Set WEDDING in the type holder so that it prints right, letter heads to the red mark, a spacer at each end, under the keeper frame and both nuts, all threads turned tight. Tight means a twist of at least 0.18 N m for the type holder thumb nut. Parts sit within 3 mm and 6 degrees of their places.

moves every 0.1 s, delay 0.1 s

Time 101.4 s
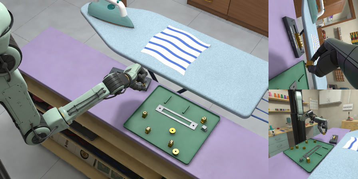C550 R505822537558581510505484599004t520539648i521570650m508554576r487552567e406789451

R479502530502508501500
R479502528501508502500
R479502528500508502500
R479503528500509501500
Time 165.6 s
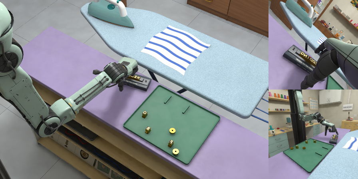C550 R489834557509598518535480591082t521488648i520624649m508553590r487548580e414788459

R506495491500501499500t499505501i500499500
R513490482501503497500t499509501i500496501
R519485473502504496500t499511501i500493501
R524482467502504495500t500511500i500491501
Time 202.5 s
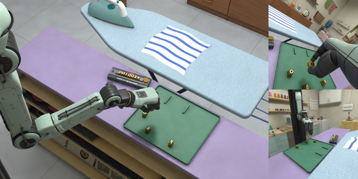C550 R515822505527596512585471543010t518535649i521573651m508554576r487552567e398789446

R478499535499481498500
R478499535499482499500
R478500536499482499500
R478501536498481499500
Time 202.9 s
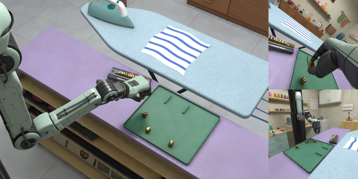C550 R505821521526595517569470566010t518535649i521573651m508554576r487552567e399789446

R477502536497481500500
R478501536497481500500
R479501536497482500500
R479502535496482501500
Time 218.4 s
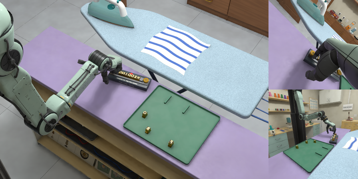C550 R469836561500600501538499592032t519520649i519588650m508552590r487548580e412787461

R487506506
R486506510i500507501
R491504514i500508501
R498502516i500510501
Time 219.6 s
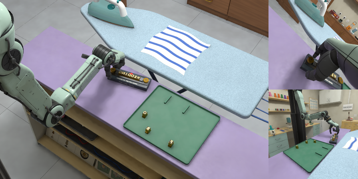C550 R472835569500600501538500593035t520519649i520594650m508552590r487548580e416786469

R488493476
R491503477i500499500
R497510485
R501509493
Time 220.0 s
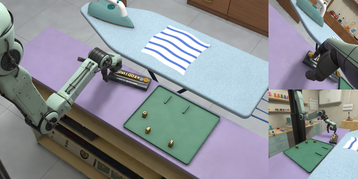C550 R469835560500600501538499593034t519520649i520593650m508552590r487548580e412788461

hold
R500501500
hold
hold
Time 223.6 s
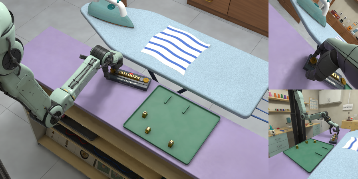C550 R471838569500600500537500593037t520520649i519599650m508552590r487548580e416786468

R504487500i501494500
R495488488
R489493475
R492503476i500499500
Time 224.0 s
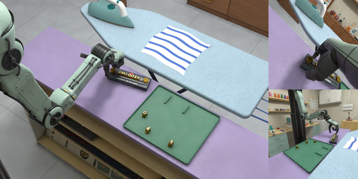C550 R470833564500600500537500593034t520520649i520593650m508552590r487548580e413787464

R497511485
R500513496
R499510504
R493506506
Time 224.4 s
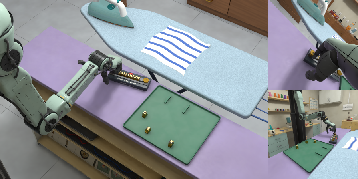C550 R469837561501600501538499593032t519520649i519588650m508552590r487548580e412787461

R487505506i500505501
R487505510i500508501
R491504514i500508501
R498502516i500510501
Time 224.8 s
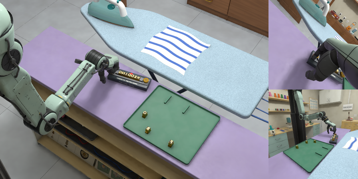C550 R464838564500600500538500593030t519520649i520586650m508552590r487548580e411787462

R504500516i499512500
R510500513i498513500
R514500509
R516499502i498505500
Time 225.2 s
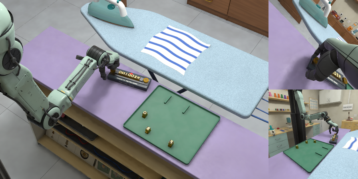C550 R468838570500600500537500593037t519520649i519599650m508552590r487548580e414786467

R515498497i500497500
R510492499i500494500
R504487500
R495488488i500496500
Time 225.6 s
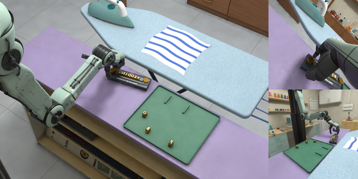C550 R472835569500600500537500593035t520519649i519594650m508552590r487548580e416786469

R489493475
R491502476
R497509485
R501509493
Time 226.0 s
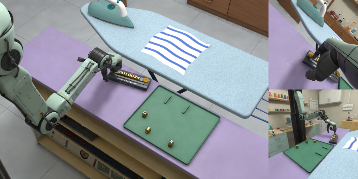C550 R469835560500600500537499593034t519520649i519593650m508552590r487548580e412788461

hold
R500501500
hold
hold
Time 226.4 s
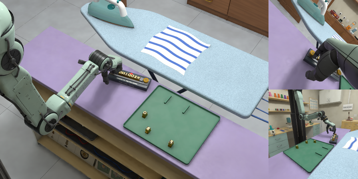C550 R469836560500600500537500593034t519520649i519593650m508552590r487548580e411788461

hold
R500504503
R499507506
R494505506
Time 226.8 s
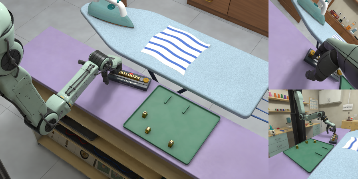C550 R469837561501600500538499593032t519520649i519589650m508552590r487548580e412787461

R488505505i500504501
R487505508499500501500i500506501
R490504512i500507501
R495501514i500509500
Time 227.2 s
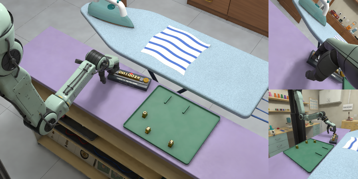C550 R464838563500600500538500592031t519520649i520586650m508552590r487548580e411788462

R501500515i500511500
R507499514i499512500
R510499511
R513499507i498507500
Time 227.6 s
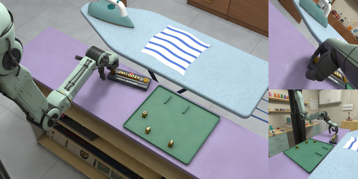C550 R466838569500600500538500593036t519520649i520597650m508552590r487548580e414786467

R513499503i499501500
R509492503i500496500
R503486502i500494500
R498487487i500495500
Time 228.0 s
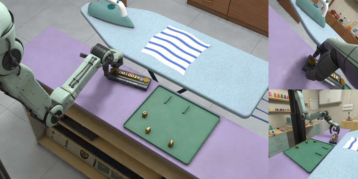C550 R470835570500600500538500593035t520519649i519595650m508552590r487548580e416786469

R496493471
R498503472
R500511483
R500513496
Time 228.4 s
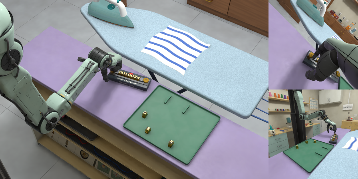C550 R469835560500600500538500593034t520520649i519593650m508552590r487548580e412788461

R499510505
R494506506
R488505504
R487505507i500507501
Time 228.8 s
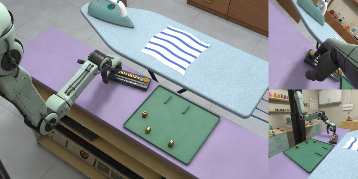C550 R467837561500600501538499592032t520520649i519588649m508552590r487548580e411788461

R491504512i500507501
R496501514i500508501
R500500515i500511501
R506500514i499512501
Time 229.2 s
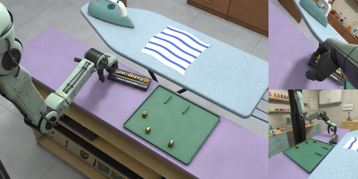C550 R464838566500600500538500593032t519520649i521589650m508552590r487548580e412787464

R510499511i499510500
R513499507i498507500
R514498504i499502499
R509493503i500496500
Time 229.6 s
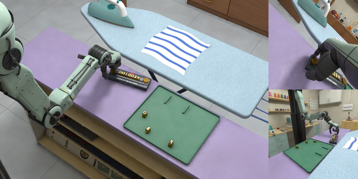C550 R469838570500600500538500593037t519520649i519599650m508552590r487548580e415786468

R503486502i500494500
R498487486i500495500
R496493471
R498503472
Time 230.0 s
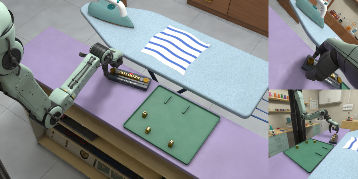C550 R469833564500600500538500593034t520520649i519593650m508552590r487548580e413787464

R500510483
R501509493
hold
hold
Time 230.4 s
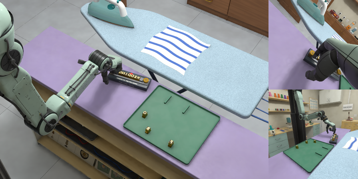C550 R469836560500600500538500593034t520520649i519593650m508552590r487548580e412788461

hold
hold
hold
R500492500
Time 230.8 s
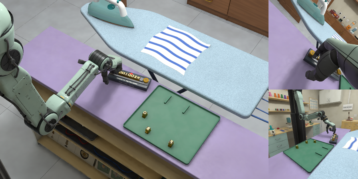C550 R469836560500600500538500593034t520520649i519593650m508552590r487548580e412788461

R500485500
R500483500
R500485500
R500491500
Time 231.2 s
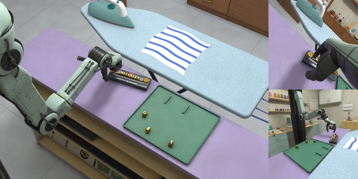C550 R469829560500600500538500593034t520520649i519593650m508552590r487548580e412787462

hold
hold
hold
R500499500t500497501i501505501m499500505
Rt500487501i504514502m498506525
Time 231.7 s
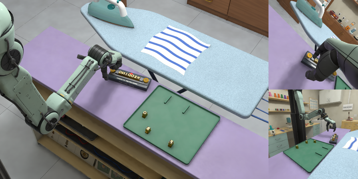C550 R469829560500600500538500593034t520519649i519593650m508552590r487548580e412787462

Rt500476500i507525500m498532550
Rt500473498i506524498m500560552
Rt500480497i505514498m502560532
Ri505508498m501542509
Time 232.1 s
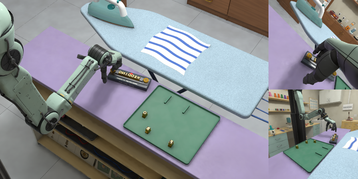C550 R469829560500600500538500593095t520493649i526620650m507595647r487548580e412787462

Rt500496499m501520500
hold
Ri501501500
Rt500506501i500496501m500499500
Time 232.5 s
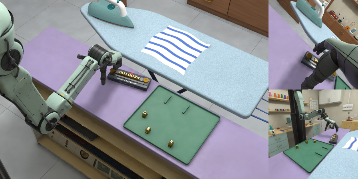C550 R469829560500600500538500593115t519487647i531625649m508625650r487548580e412787462

R500499502500497500500t500510501i500491501m500494500
R501498505501493500500t500512501i500489501m500491500
R502498509501490499500t500511500i500489500m500490500
R502498511501487499500t500511500i500490500m500490500
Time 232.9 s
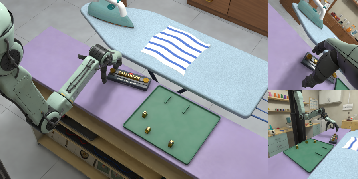C550 R469828561500600501531499595099t520498649i531615650m508618650r487548580e414787464

R502498512501485500500t500511500i500490500m500489500
R503500513501484500500t500511500i500490500m500489500
R503503513501484500500t500511500i500489500m500489500
R502506513501483500500t500511500i500489500m500489500
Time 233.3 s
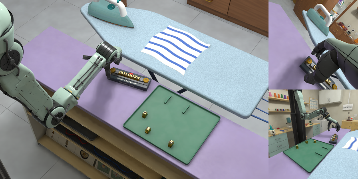C550 R470828567501600502508498600072t520512648i531602650m508604650r487548580e420785470

R502509512501484500500t500510500i500489500m500489500
R503509511501486499500t500509500i500489500m500489500
R502507509501489499500t500507500i500495500m500490500
R501505506500492500500t500501500i500496500m500495500
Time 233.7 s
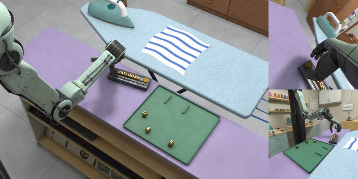C550 R472832572501600503485497599046t520524649i531588650m508590650r487548580e426782476

R501503503t500502500m500497500
Ri500497500
R500500500501500500500t500499500i500499500
Rt500499500
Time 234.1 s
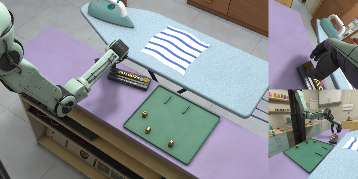C550 R472833573501600503480497598040t520526649i530585650m508586650r487548580e427781477

Rt500501500i500501500
hold
hold
R500504500
R499509499
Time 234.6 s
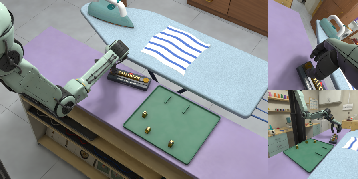C550 R472833573501600504480497598040t520527649i531586650m508586650r487548580e427781477

R499510499
R500508500
R500507501
R500507500
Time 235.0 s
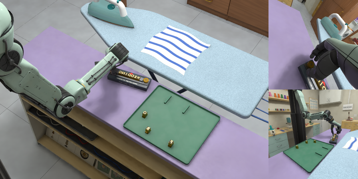C550 R472837573501600504480497598040t520527649i531586650m508586650r487548580e427781477

R500504500
hold
R500500500
Rt500502500i500497500m500497500
Rt500506500i500493500m500494500
Rt500509500i500490500m500491500
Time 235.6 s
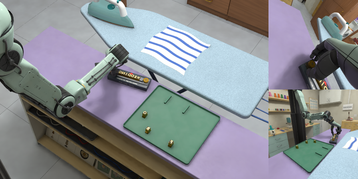C550 R472839573501600504480497598038t520528649i531584650m508584650r487548580e427781477

Rt500511500i500489500m500490500
Rt500511500m500489500
Rt500509500i500494500m500495500
Rt500503499i500497499m500498499
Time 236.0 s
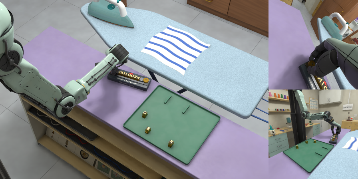C550 R472838573501600504480497598019t520536649i531574651m508574651r487548580e427781477

Rt501518493i498490496m500492495r500501497
R500501500500502500500t503531487i497484493m499485492r500500496
R500500500500510500500t504534485i497483493m499484492
R500500500500516501500t504536484i497482493m499484492r500500497
